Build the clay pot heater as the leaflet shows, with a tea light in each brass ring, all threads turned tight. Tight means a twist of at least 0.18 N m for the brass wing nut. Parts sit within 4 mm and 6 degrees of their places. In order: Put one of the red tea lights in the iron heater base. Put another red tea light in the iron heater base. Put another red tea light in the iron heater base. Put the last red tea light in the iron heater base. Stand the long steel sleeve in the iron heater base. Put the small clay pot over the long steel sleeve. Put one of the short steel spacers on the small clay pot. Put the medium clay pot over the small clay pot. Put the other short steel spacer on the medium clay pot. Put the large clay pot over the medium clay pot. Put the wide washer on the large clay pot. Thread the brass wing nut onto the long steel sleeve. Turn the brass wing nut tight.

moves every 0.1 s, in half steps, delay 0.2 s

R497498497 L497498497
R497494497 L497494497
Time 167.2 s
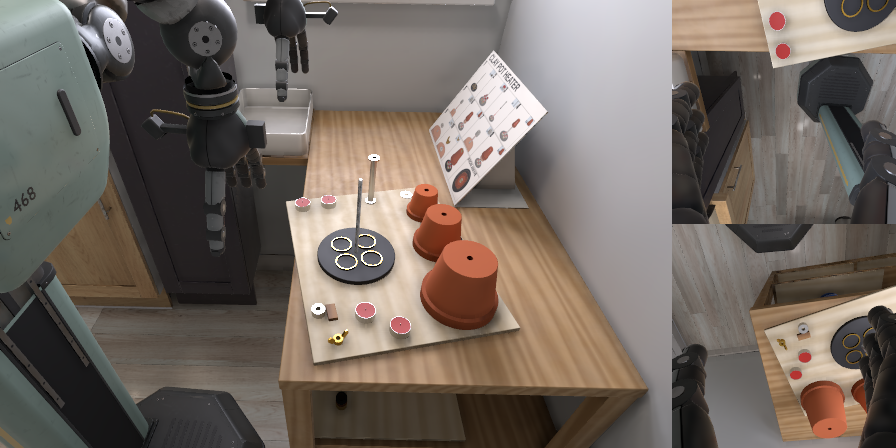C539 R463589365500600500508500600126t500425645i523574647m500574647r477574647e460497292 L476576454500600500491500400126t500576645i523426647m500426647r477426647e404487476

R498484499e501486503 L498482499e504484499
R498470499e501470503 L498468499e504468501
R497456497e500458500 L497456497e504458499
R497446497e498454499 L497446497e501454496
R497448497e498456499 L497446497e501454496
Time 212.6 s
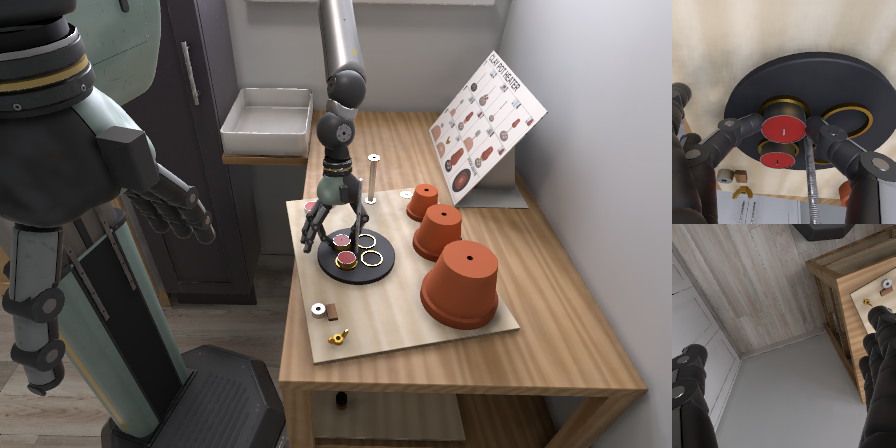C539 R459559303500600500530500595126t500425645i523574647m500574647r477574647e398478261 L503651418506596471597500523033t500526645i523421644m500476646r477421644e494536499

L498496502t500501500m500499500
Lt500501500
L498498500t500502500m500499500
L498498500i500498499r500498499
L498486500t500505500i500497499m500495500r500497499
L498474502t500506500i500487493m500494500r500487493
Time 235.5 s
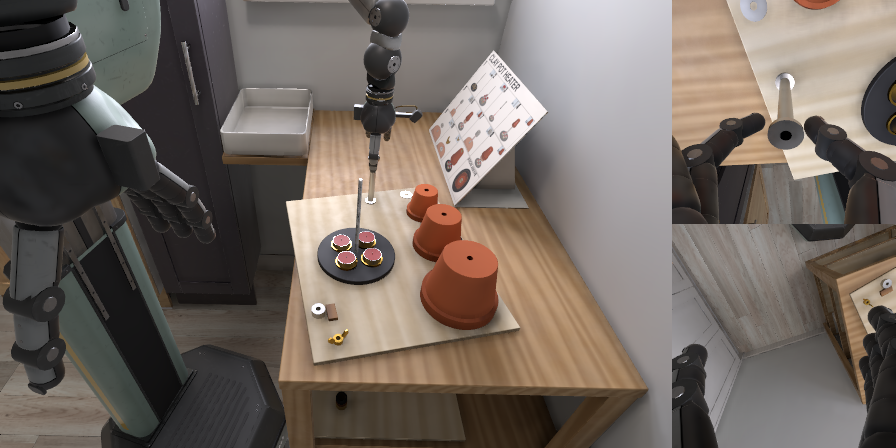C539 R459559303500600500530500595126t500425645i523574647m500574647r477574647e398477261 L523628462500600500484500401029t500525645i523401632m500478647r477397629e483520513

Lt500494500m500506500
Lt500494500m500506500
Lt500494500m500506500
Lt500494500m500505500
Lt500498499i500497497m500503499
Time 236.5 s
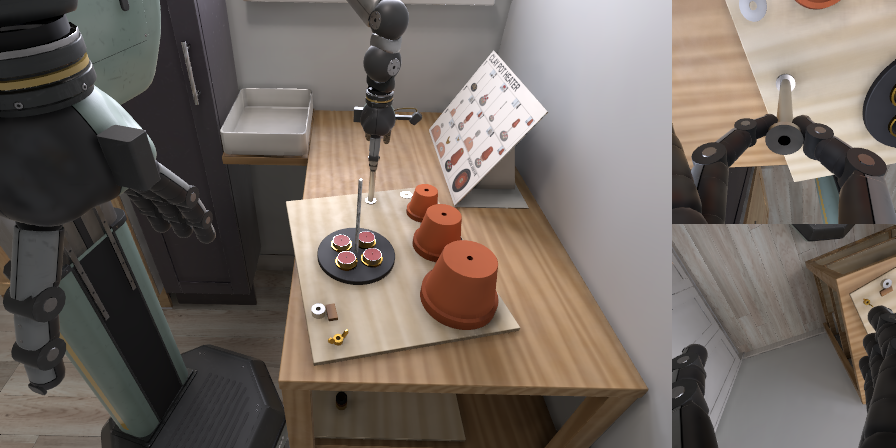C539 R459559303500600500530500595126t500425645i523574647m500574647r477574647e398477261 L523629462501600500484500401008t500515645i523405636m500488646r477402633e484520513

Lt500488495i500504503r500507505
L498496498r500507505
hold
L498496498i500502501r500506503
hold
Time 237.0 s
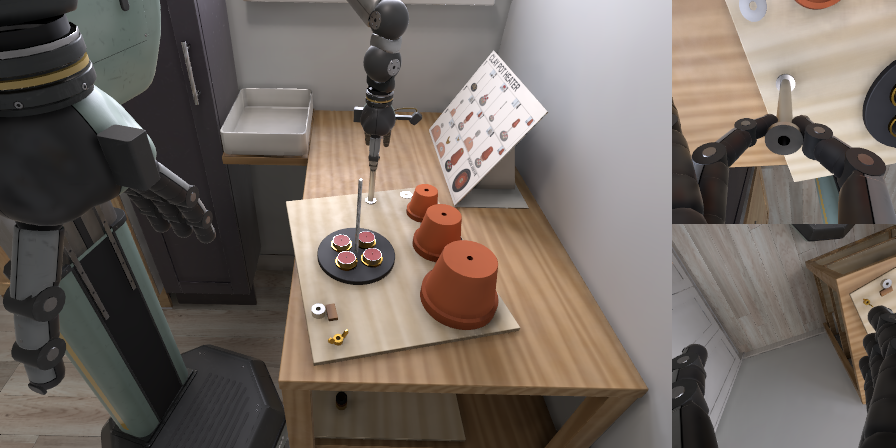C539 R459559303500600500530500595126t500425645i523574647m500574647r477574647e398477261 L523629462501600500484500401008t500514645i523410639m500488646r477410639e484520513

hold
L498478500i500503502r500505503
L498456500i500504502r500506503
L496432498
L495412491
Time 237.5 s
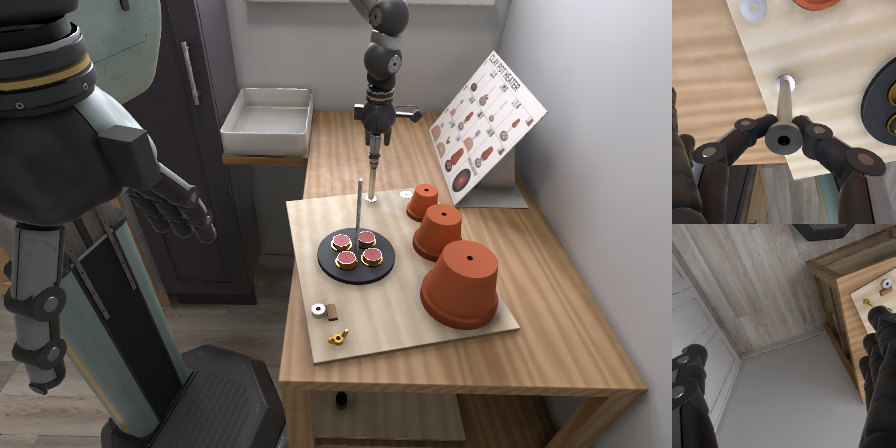C539 R459559303500600500530500595126t500425645i523574647m500574647r477574647e398477261 L523625462501600500484500401008t500514645i523413641m500488646r477418644e482519514

L492396479i500503501r500502501
L487392465i500504502e505460492
L483396448e518444476
L478400434i500504502e526426462
L475408423e529414451
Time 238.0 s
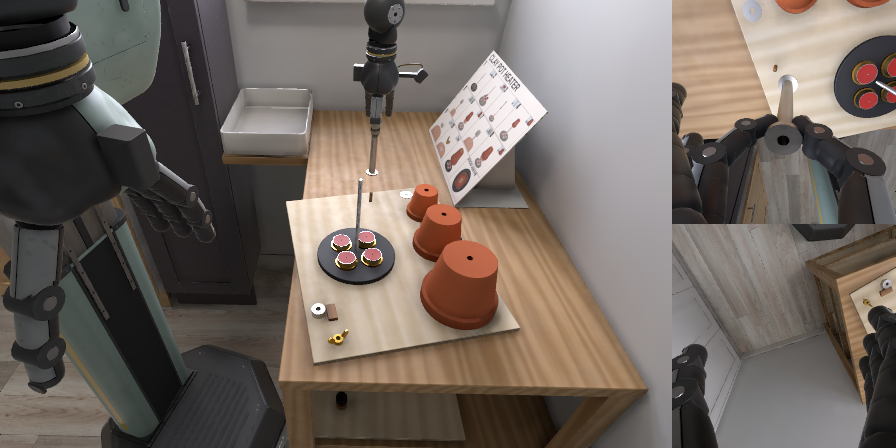C539 R459559303500600500530500595126t500425645i523574647m500574647r477574647e398478261 L521599455501600500484500401008t500514645i523419644m500488646r477422645e481510514

L474420417e530414439
L473426409e531418427
L473436403e532432425
L474446397e531434415
L476458397e523434408
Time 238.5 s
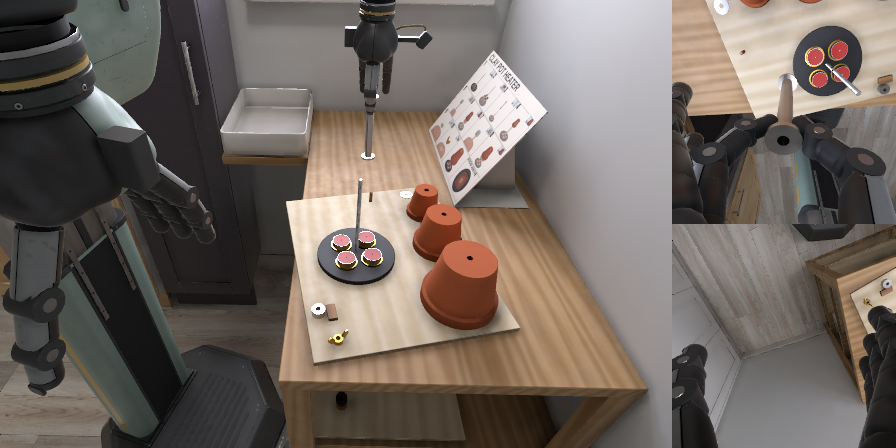C539 R459559303500600500530500595126t500425645i523574647m500574647r477574647e398477261 L515578432501600500484500401008t500514645i523421645m500488646r477422645e489488498

L477474405e523452412
L482490420e523476426
L489506449
L493514471
L497510490
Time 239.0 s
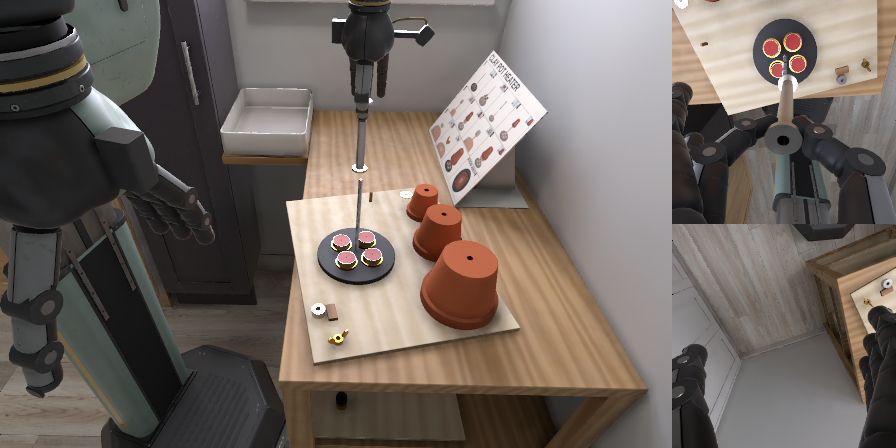C539 R459559302500600500530500595126t500425645i523574647m500574647r477574647e398477261 L510573408501600500484500401008t500514645i523421645m500488646r477422645e495478478

hold
L498498504
hold
hold
hold
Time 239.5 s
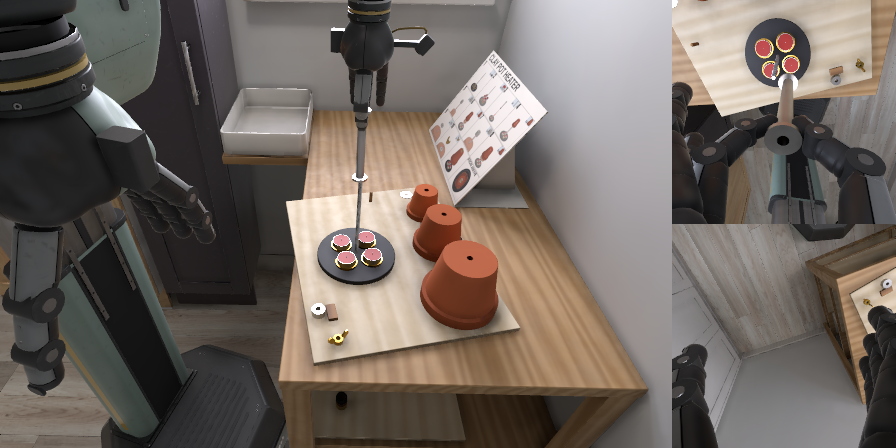C539 R459559303500600500530500595126t500425645i523574647m500574647r477574647e398477261 L510574407501600500484500401008t500514645i523421645m500488646r477422645e496478476

L498500502
L498500504
hold
hold
L498498502
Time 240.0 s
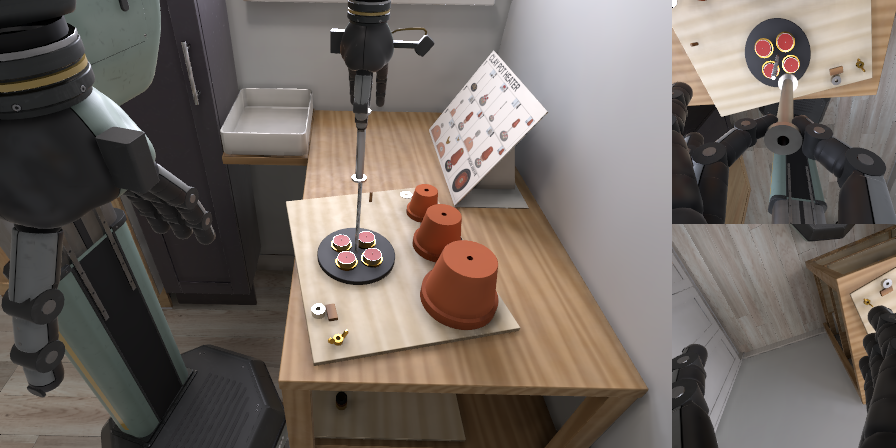C539 R459559303500600500530500595126t500425645i523574647m500574647r477574647e398477261 L510575407501600500484500401008t500514645i523421645m500488646r477422645e496478477

hold
L500498504502500500500
L499500506
L499502508502500500500
L499504510502500498500
L501504510502500498500
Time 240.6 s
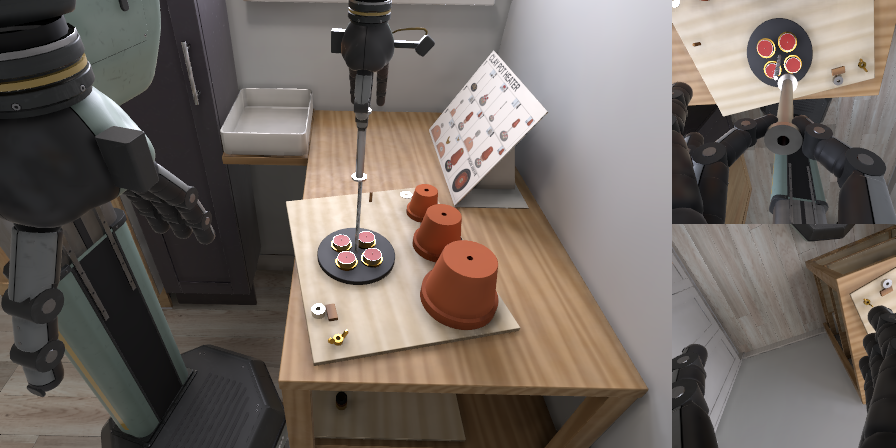C539 R459559302500600500530500595126t500425645i523574647m500574647r477574647e398477261 L510575408500600501484501401008t500514645i523421645m500488646r477422645e496479476

L501502510502500500500
L501502510504500500500
L499504508
L499506506502500498500
L499506506502500498500
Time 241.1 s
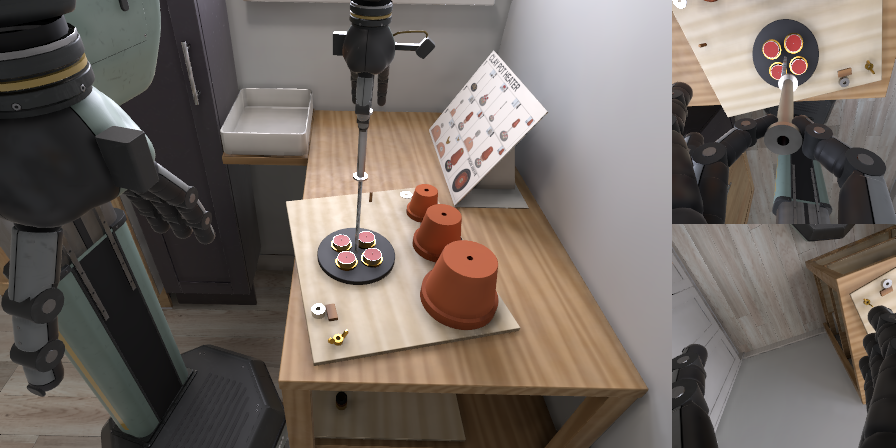C539 R459559303500600500530500595126t500425645i523574647m500574647r477574647e398477261 L511576410501600503484503401008t500514645i523421645m500488646r477422645e496479476

L497506506
L498506504
L498506502
L498508502
L498508502
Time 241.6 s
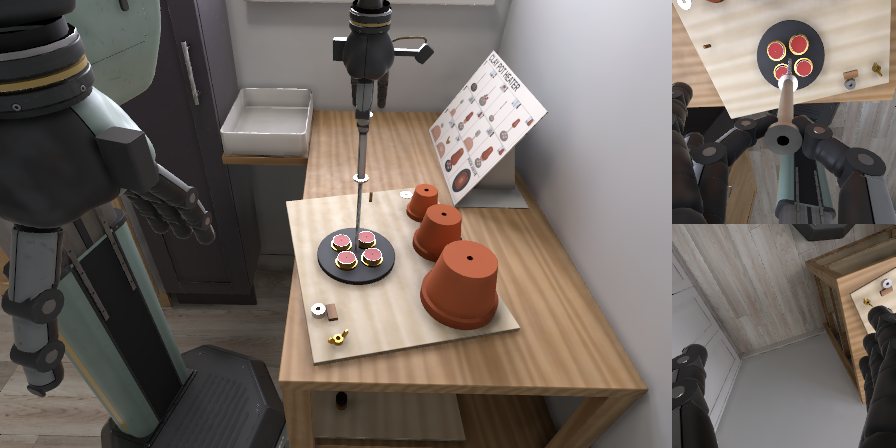C539 R459559303500600500530500595126t500425645i523574647m500574647r477574647e398477261 L511579411501600505484505401008t500514645i523421645m500488646r477422645e497480475

L498508502
L498506502
hold
hold
hold
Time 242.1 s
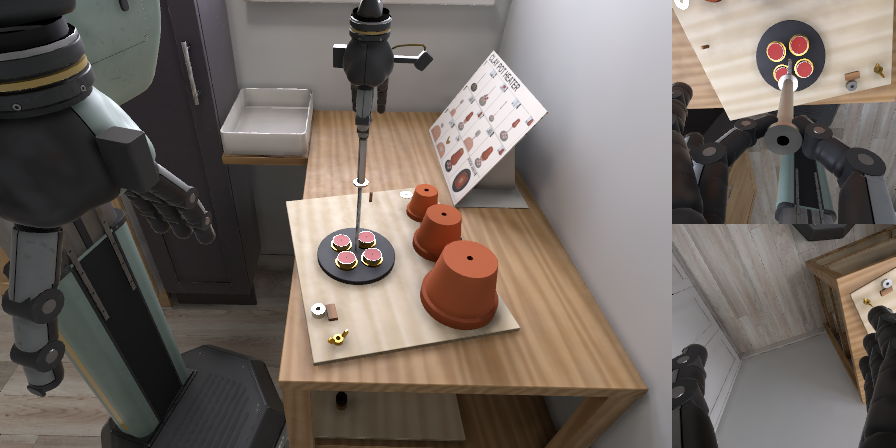C539 R459559303500600500530500595126t500425645i523574647m500574647r477574647e398477261 L511581411501600505484505401008t500514645i523421645m500488646r477422645e498481475

L496516500
L496538500
L498562502
L500574502e522538482
L498582502e522540478
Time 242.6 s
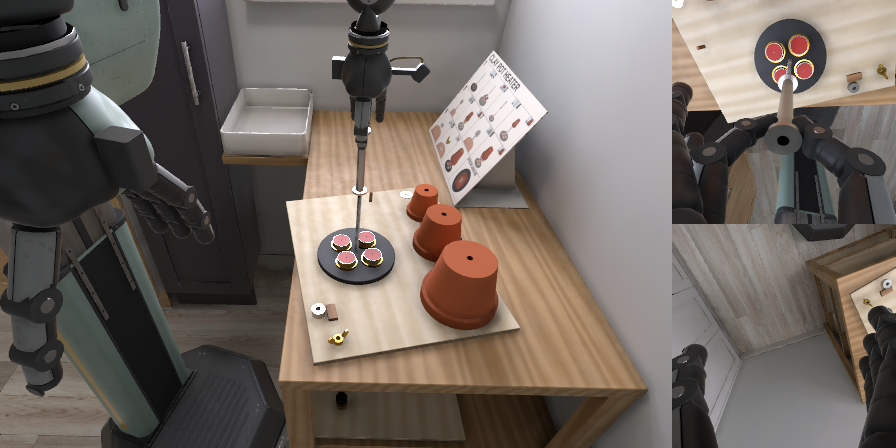C539 R459559303500600500530500595126t500425645i523574647m500574647r477574647e398477261 L511589411501600505484505401008t500514645i523421645m500488646r477422645e501485474

L496582502
L496584502
L498582502e524578496
L498582502e522594502
L498578504e514580497
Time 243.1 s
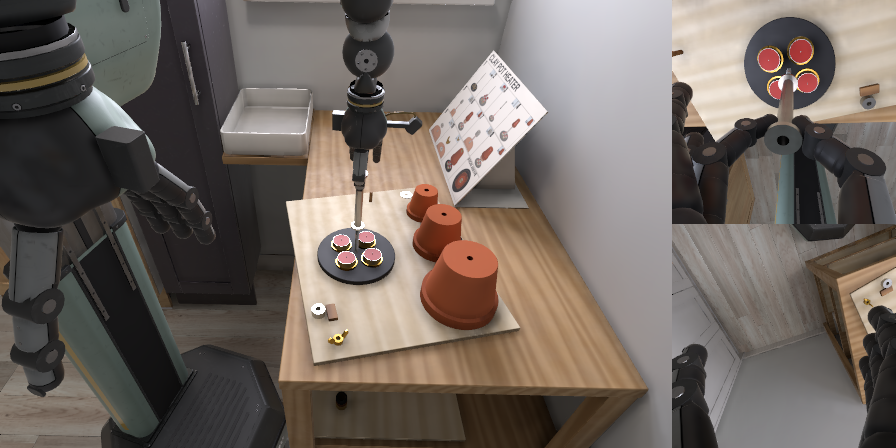C539 R459559302500600500530500595126t500425645i523574647m500574647r477574647e398477261 L511612411501600505484505401008t500514645i523421645m500488646r477422645e507500469

L498558502e509550493
L498538502
L496516500
L496504502
hold
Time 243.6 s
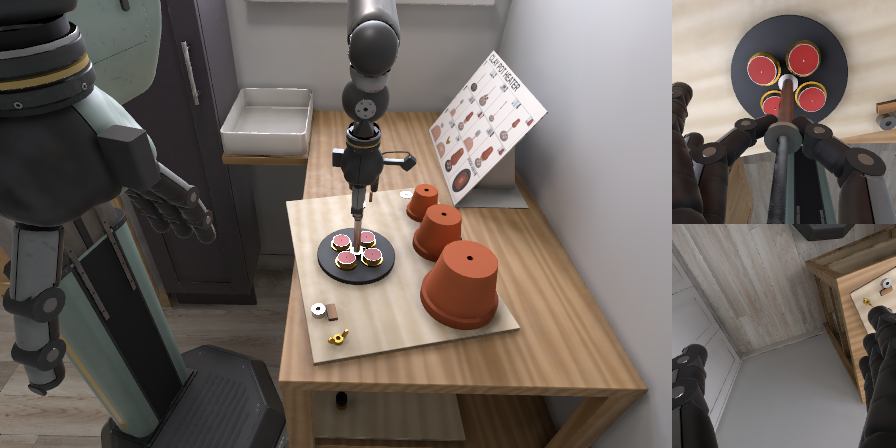C539 R459559303500600500530500595126t500425645i523574647m500574647r477574647e398477261 L511626411501600505484505401008t500514644i523421645m500488646r477422645e509513468

hold
Lt500491497m500515494
L498496502t500497499m500505498
Lt500501500m500499500
hold
Lt500501500
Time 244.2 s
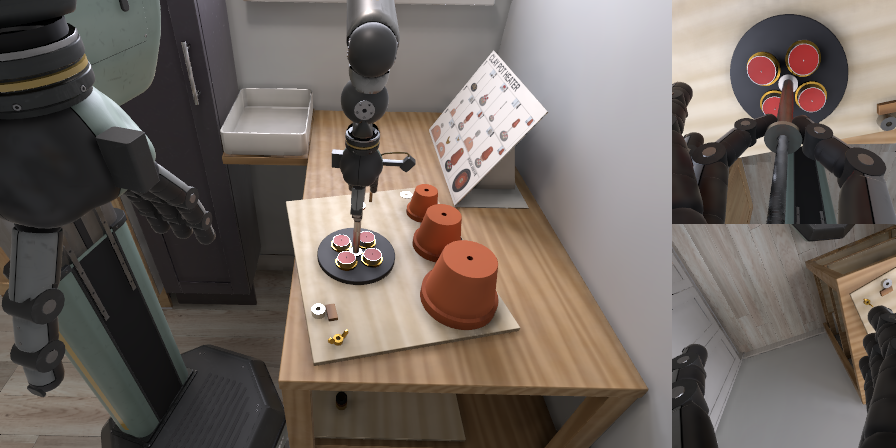C539 R459559303500600500530500595126t500425645i523574647m500574647r477574647e398477261 L511626411501600505484505401012t500516645i523421645m500486647r477422645e509513469

Lt500501500m500500499
Lt500503500m500498500
Lt500507500i500492496m500492500r500492496
Lt500511500i500486492m500489500r500486492
L500496502t500512500i500485491m500488500r500483489
L498476502t500508500i500487491r500487491
L498452502i500488491r500489492
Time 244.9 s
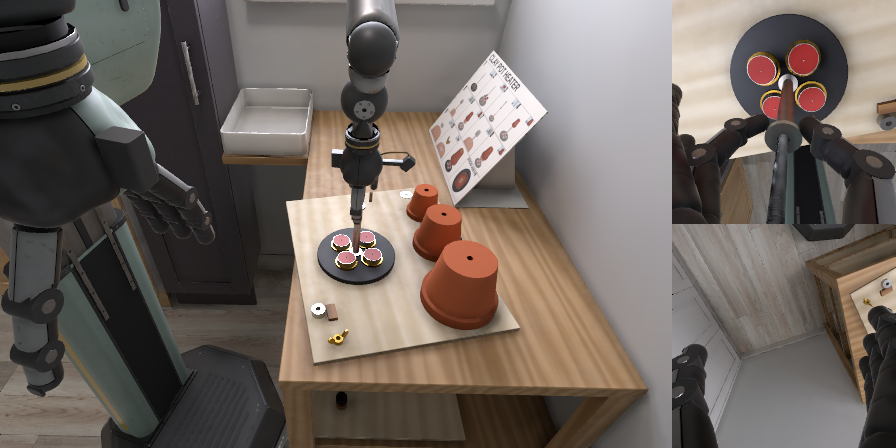C539 R459559303500600500530500595126t500425645i523574647m500574647r477574647e398477261 L511626411501600505484505401030t500525645i523410639m500477647r477411639e509513469

L498426502
L498410502r500494496
L498412502i500498498
L498426502r500498498e487454509
L498458502i500499499
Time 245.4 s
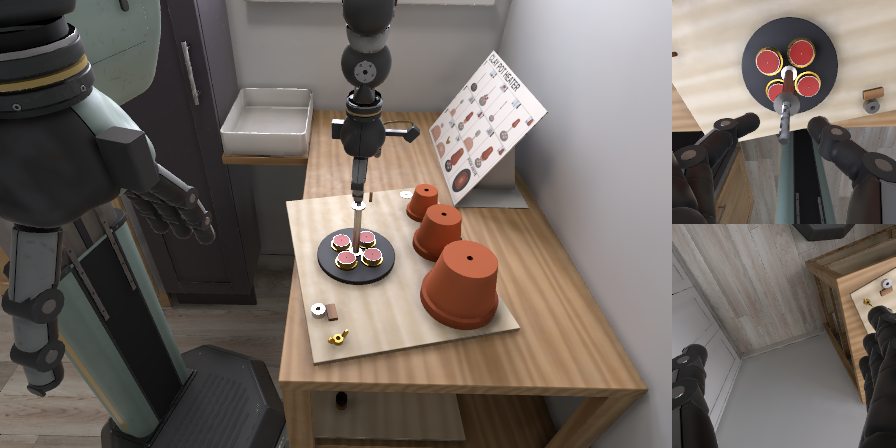C539 R459559303500600500530500595126t500425645i523574647m500574647r477574647e398477261 L511607411502600504484504401039t500529645i523399630m500472647r477398630e506502473

L500486500
hold
hold
Lt500501500
L496498502t500507502i500504503m500493502r500503503
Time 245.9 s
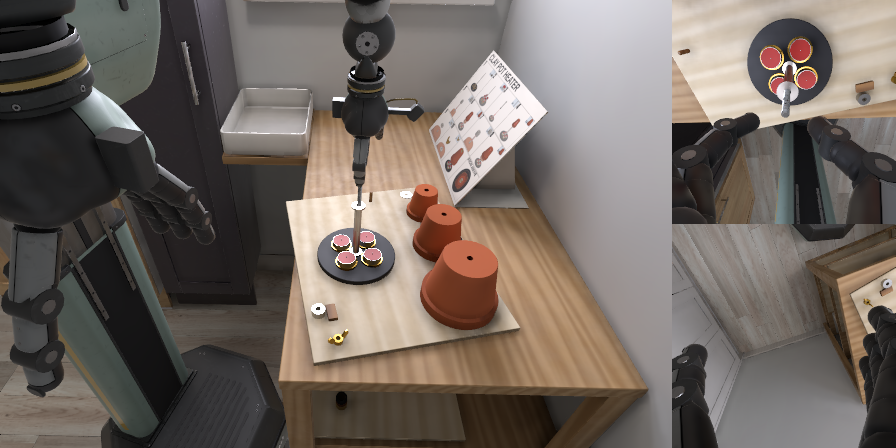C539 R459559302500600500530500595126t500425645i523574647m500574647r477574647e398477261 L511602411501600505484505401039t500529645i523397629m500472647r477398629e505498474

Lt500522505i500513510m500479504r500512510
Lt500537502i500522514m500468502r500522514
Lt500536499i500524514m500462498r500523514
Lt500529495r500518509
Lt500518495m500484496
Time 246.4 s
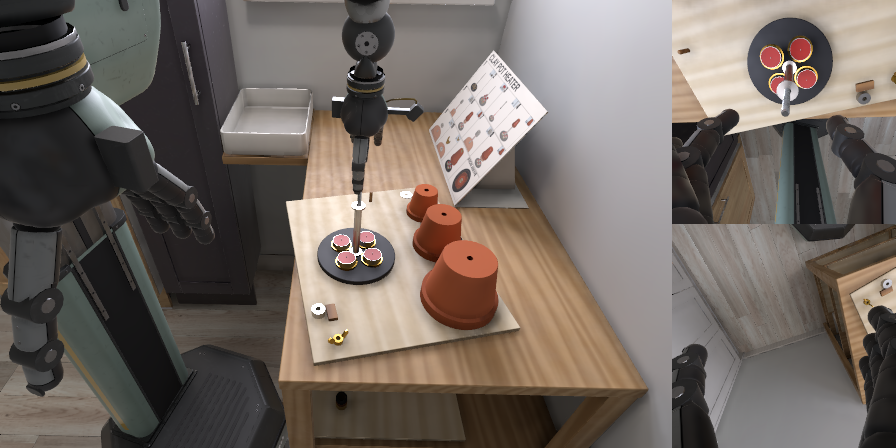C539 R459559303500600500530500595126t500425645i523574647m500574647r477574647e398477261 L511602411501600505484505401098t500558649i523417642m500442650r477416642e505498474

Lt500510497m500494498
hold
Lt500502500
L500496502t500498500i500503500m500502500r500503500
L503488506500492500500t500494500i500506500m500506500r500506500
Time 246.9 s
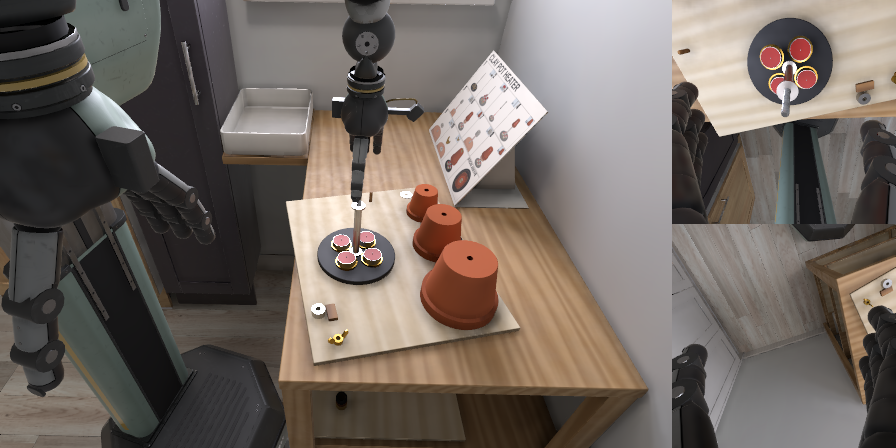C539 R459559303500600500530500595126t500425645i523574647m500574647r477574647e398477261 L511602411501600505484505401126t500576645i523425646m500426647r477425646e505498474

L511480513500480500500t500491500i500509500m500509500r500509500
L531482529498464500500t500490500i500510500m500510500r500510500
L552490547498450500500t500490500i500510500m500510500r500510500
L566506563498444500500t500492500i500510500m500510500r500510500
L575518570498442500500t500493499i500511500m500511500r500511500
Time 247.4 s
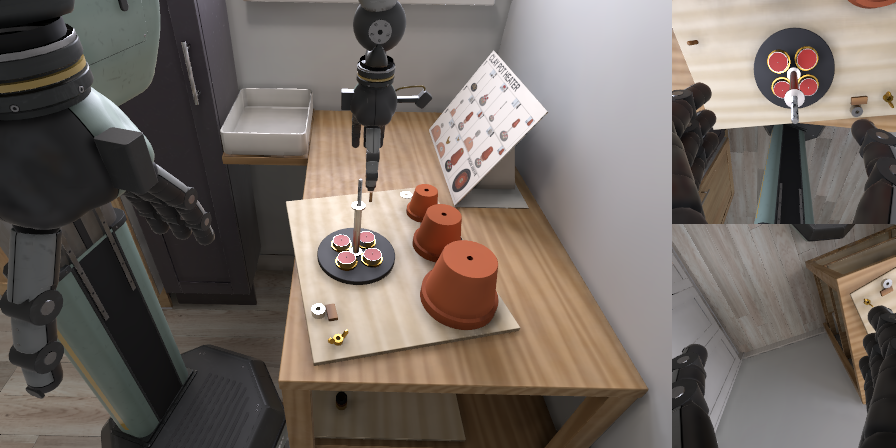C539 R459559302500600500530499595126t500425645i523574647m500574647r477574647e398477261 L518598416500600504509504400108t500564646i523438647m500439647r477438647e503498480

L579530574498440500500t500494499i500511500m500511500r500511500
L579540574498442498500t500494499i500512500m500511500r500512500e493528525
L575550572498444498500t500493500i500510500m500510500r500505500e496528518
L574556568498444496500t500492500i500505500m500505500r500505500
L566566565498446496500t500491500i500503500m500503500r500504500
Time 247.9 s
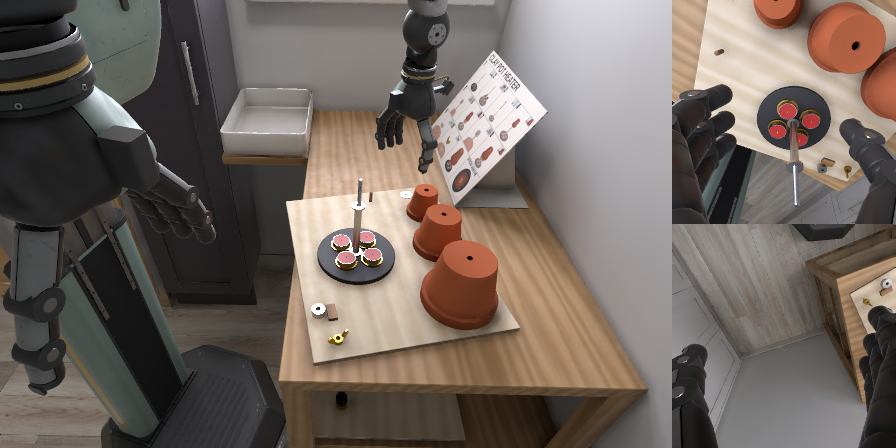C539 R459559303500600500530500595126t500425645i523574647m500574647r477574647e398478261 L539608436498600501559502419083t500555645i523454647m500454647r477453647e500505489

L558576560500448498500t500496500i500501500m500501500r500501500
L544578547500456498500i500504500m500504500r500503500
L529574529500466496500i500501500m500501500r500501500
L515560516500478496500t500497500r500502500
L505544507498486498500t500498500i500501500m500500499r500501500
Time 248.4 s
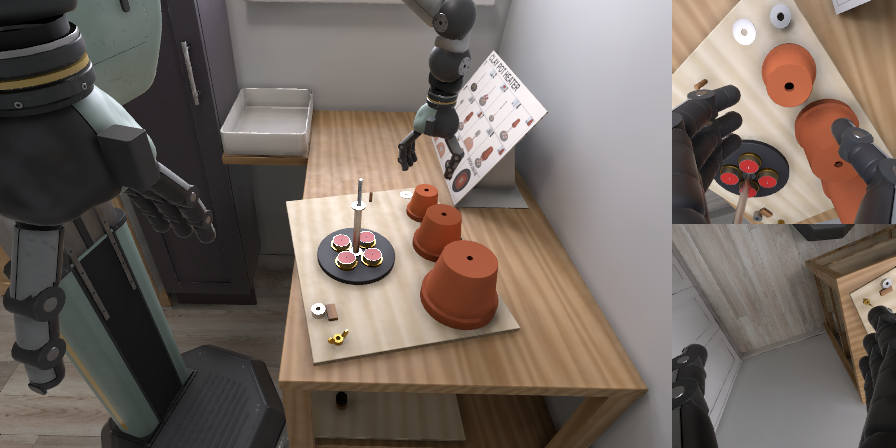C539 R459559303500600500530500595126t500425645i523574647m500574647r477574647e398478261 L553628450499600500588501452073t500550645i523458647m500458647r477457647e502518488

L500520500t500493500i500503500m500503500r500503500
L496506500500498498500t500499500i500499500m500499500r500501500
Li500499500m500499500
Lt500498500r500499500
Lt500498500
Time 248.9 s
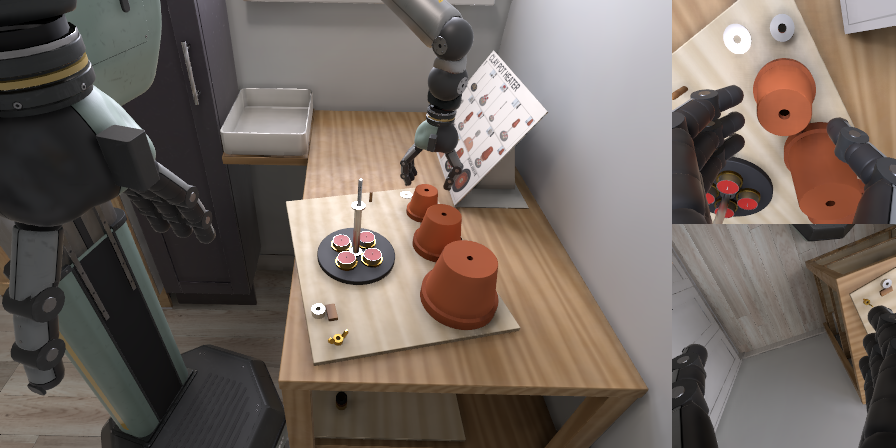C539 R459559303500600500530500595126t500425645i523574647m500574647r477574647e398478261 L554634451500600500591500458069t500546645i523459647m500459647r477458647e503522487

hold
L498496498
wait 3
L496500500
L496504500
L496508500
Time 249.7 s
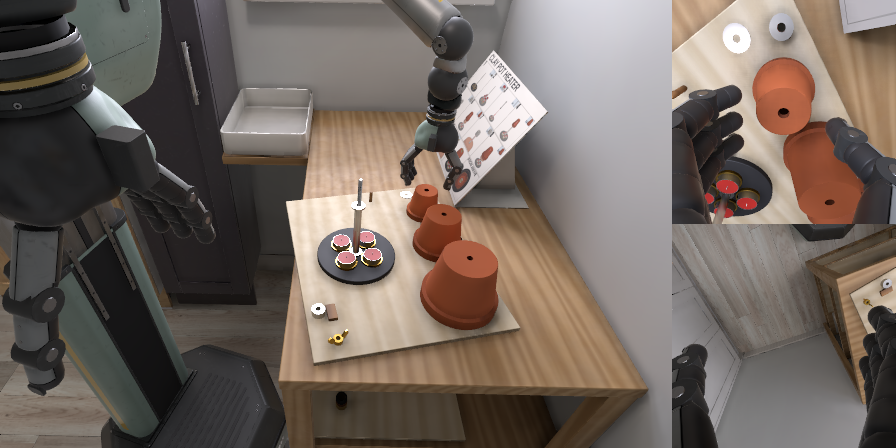C539 R459559303500600500530500595126t500425645i523574647m500574647r477574647e398478261 L554634450500600500591500458068t500544645i523458647m500458646r477458647e503522487

L496508500
L496510500
L496510500
L496508500
L498506502
